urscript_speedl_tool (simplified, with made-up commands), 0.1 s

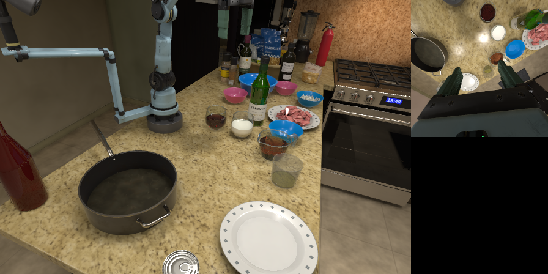R 90 137 792, 1 100 -1, 78 0 63, 82. Camera 563, 2 54 84, 100 -3 0

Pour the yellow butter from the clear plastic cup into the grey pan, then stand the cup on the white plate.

speedl(in_tool([-0.135, -0.023, 0.158, -0.05, -0.25, -0.04]), a=5)
rq_move(142)
